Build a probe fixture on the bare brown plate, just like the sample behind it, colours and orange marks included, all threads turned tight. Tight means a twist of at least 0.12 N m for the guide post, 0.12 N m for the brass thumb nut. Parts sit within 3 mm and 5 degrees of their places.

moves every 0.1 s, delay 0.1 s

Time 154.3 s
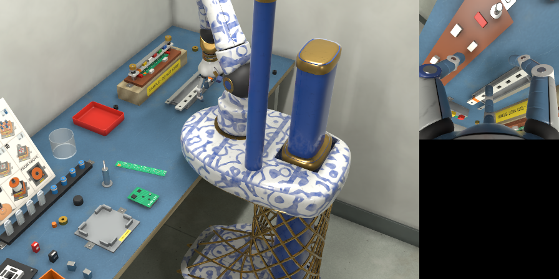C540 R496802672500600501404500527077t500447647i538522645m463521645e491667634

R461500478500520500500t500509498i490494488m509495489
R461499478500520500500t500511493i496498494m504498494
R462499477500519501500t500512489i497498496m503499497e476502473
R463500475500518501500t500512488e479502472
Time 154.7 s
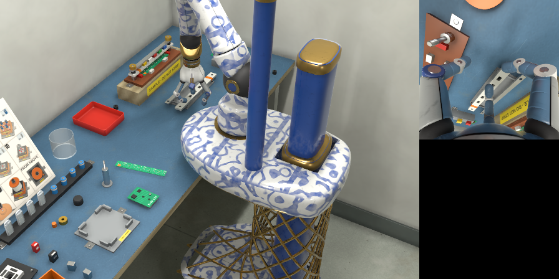C540 R480802662501600500416501554053t500460643i528516634m473516633e480667623

R466500473500518500500t500508496i497499498m503498498
R467500470500518500500t500502503i494497497m506496497
R468500469500517501500t500496503i499500500m500500501
R471500467500517501500t500501496m498501501
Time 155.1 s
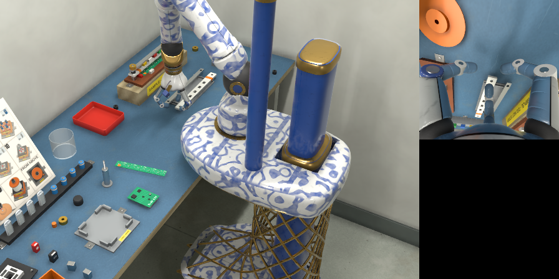C540 R465802650501600501433500574042t500468638i524514631m477513631e473668610

R473499466499517500500t500501496i499499500m500500501
R475499464499518500500t500501497i502501501m499501501
R477500462500518501500t500501499i499499500m501499500
R479500461500518501500t500502499i502501501m499501501e497503463
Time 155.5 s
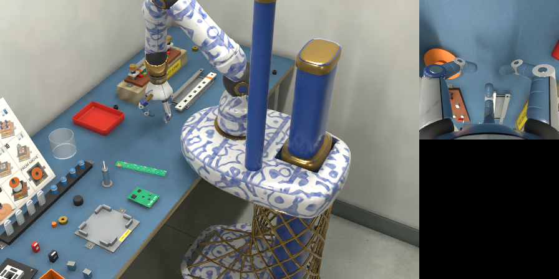C540 R454802635501600500455500589043t500468634i525514632m475514632e471669596

R481500460500518500500t500502499m499501500e498504462
R483500459500519500500e501503464
R485500458500520500500
R488501458500521500500
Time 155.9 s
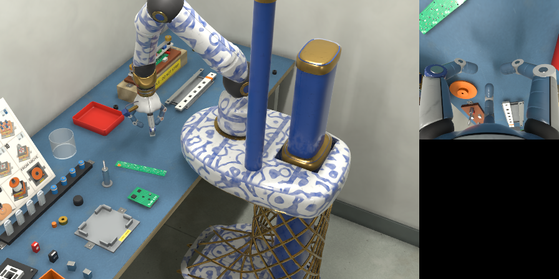C540 R446802617500600500480500598044t500470633i526515633m475515633e471670580

R491504458500522500500
R494508460500522501500
R496514463499521501500
R498516470499518500500
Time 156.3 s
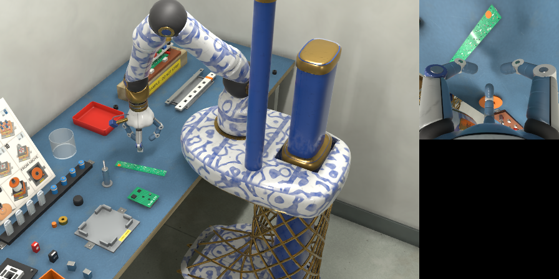C540 R443805600500600501512499599044t500470633i526515633m474515633e472674567

R499514479500513500500
R499509487500508501500
R500503495
R500500499499501500500
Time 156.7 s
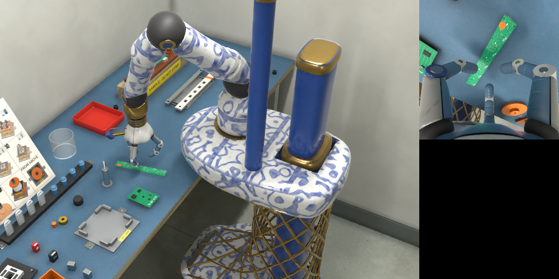C540 R443810592500600501529499596044t500470633i526515633m474515633e471677563

hold
hold
R499505500e496505497
R499511500
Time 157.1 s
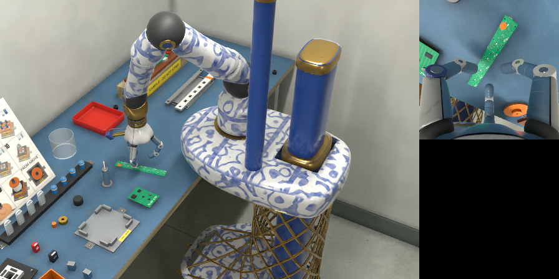C540 R443810591500600500529500596044t500470633i526515633m474515633e471677563

R498518500500499500500
R498520501
R499516501
R500511500
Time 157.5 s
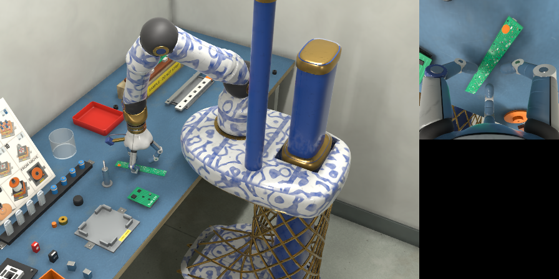C540 R442818592500600500529500596044t500470633i526515633m474515633e465683564

hold
R500501500
hold
Rt500504500i498499500m502498500
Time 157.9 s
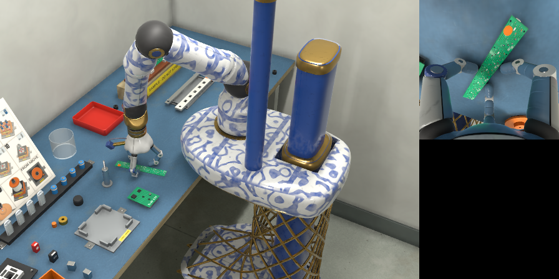C540 R442820591500600500529500596044t500470633i526515633m474515633e464684564

Rt500506500i496498500m504497500
Rm504497500
Rt500504500i496498500m504497500
Rt500499499i499499499m501499499
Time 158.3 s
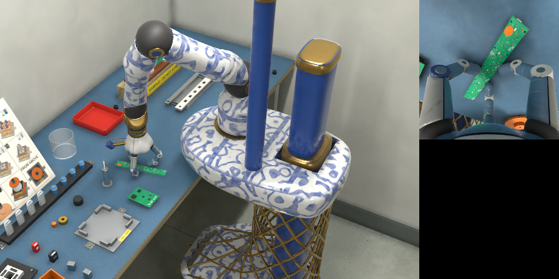C540 R442820591500600500529500596036t500475633i523513633m477513633e464683564

Rt500501498i497498498m503498498
hold
Rt500502499m503498499
hold
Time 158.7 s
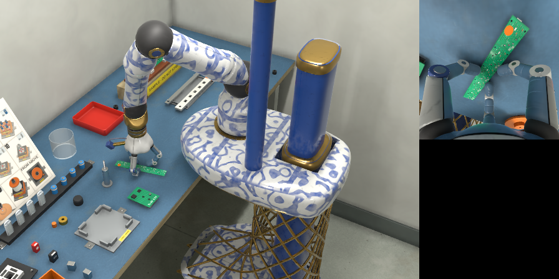C540 R442820591500600500529500596032t500475632i520512631m480512632e464684564

hold
R500496501t500503499i498499499
R500492502
R500487506
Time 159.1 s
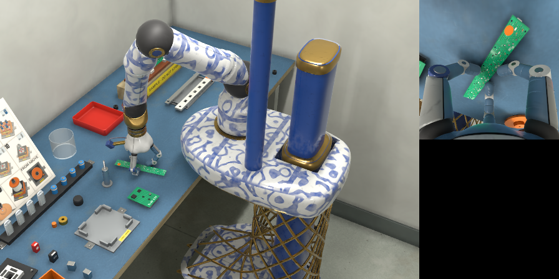C540 R442818592500600500529500596032t500475632i520512631m480512632e465682564

R501482511
R502477519
R503475527
R504478533
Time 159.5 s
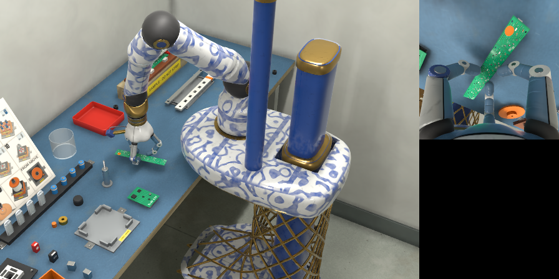C540 R442810598500600500529500596032t500476632i520512631m480512632e468678566

R506482537
R509487540e499494519
R511491542e495497521
R513495542e493499525
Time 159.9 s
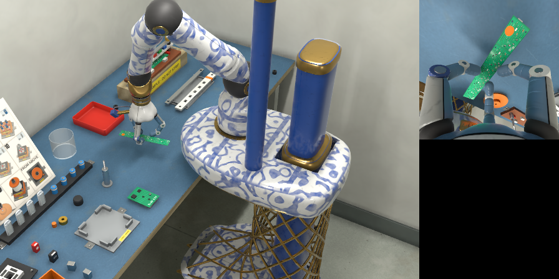C540 R446803616500600500529500596031t500476632i520512631m480512632e469673577

R515498541e493500528
R517500540e494501529
R519500540e495501530
R522500539e496501530
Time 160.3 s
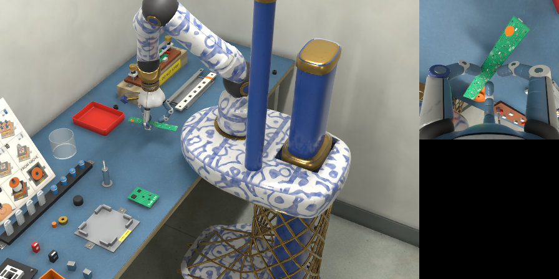C540 R452803634500600500529500596031t500476632i520512631m480512632e466673590

R525499537500499500500e499500530
R527499535500497500500e501499531
R528500534501495501500e504499532
R530500532501492501500
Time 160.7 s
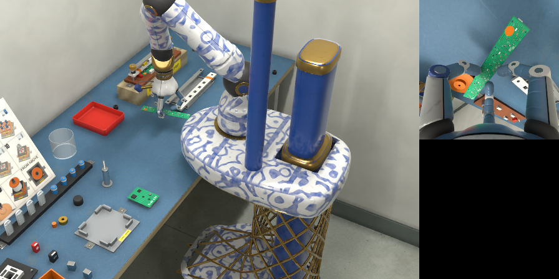C540 R463803649499600500525501597031t500476632i520512631m480512632e466673604

R532500530501490500500
R534500528501487501500
R536500527501484501500
R538499525502481501500
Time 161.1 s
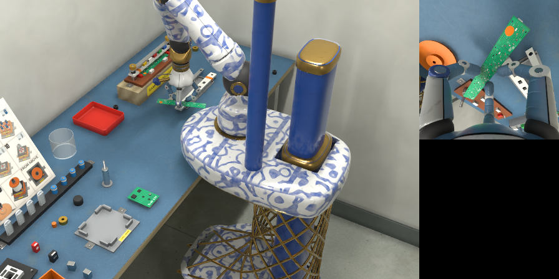C540 R478803662498600500506500600031t500476632i520512631m480512632e472671619

R538499522502479501500
R539500519502476501500
R541500517503473501500
R541501515503471501500e533496526
